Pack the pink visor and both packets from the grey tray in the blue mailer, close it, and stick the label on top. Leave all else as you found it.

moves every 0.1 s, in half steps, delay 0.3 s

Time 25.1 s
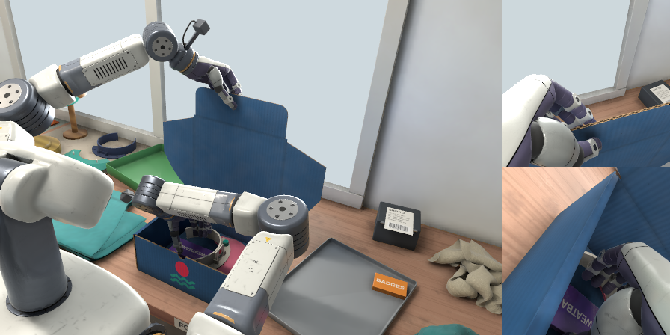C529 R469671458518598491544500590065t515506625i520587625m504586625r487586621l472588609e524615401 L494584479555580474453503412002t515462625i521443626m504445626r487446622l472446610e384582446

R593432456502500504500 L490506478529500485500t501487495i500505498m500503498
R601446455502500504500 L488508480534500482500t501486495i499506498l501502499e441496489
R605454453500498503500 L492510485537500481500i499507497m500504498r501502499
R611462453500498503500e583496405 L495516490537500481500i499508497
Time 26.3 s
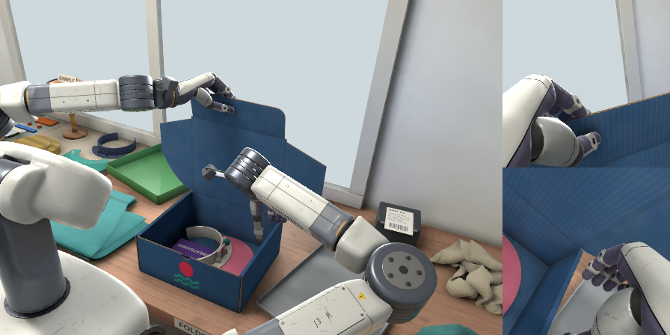C529 R523643435511599495542499591066t515506625i520587625m504587625r487587621l473589609e565612353 L492586475578560519465566434000t517457623i522442626m504447625r488449621l472449609e364589446

R624522490 L508554509532500480500
R623526494502500504500 L505548504534500479500t500489496i499507498r500503499e507596532
R622530499502500504500 L502546501534500479500
R621538506502500504500 L503544503534500479500
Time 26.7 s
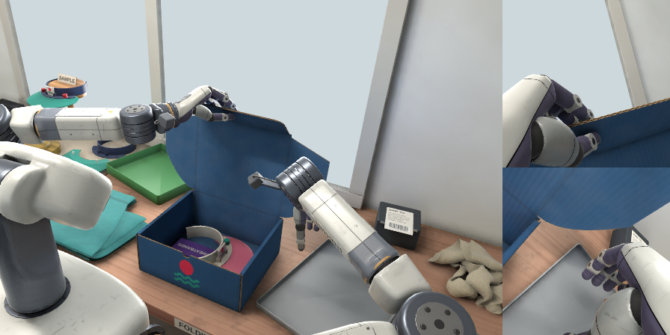C529 R546646431509600496541500591066t515506625i520587625m504587625r487587621l473589609e570619337 L493593476584544532474584452000t516459624i522445625m503445626r488446622l471447610e364605454

R619544512502500504500 L505544507534500479500t501486495i499504499m501505498
R616550518502498504500e501516490 L506544508534500479500e515588516
R611556521503498505500 L506542508532500480500
R598568523503498505500 L506540508531500479500
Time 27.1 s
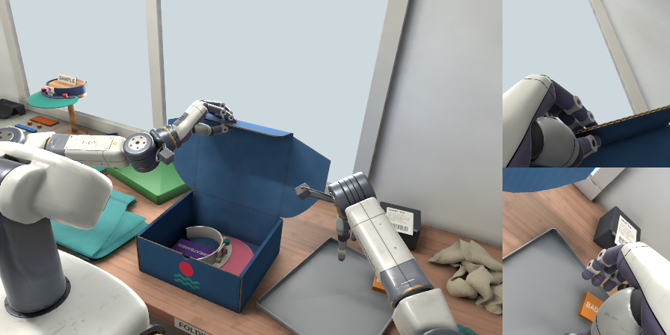C529 R569651430506600497541500591066t515506625i520587625m504587625r487587621l473589609e571624330 L492598476589523540486596475000t516460624i521446625m503445626r487445623l471446610e365622458

R578576522505500507500 L508538509530500481500
R547572516 L507534511523500485500
R520558507503500503500 L506526508515502489500
R503534503 Lt503486495i500503499m500505498r501506498l502506498
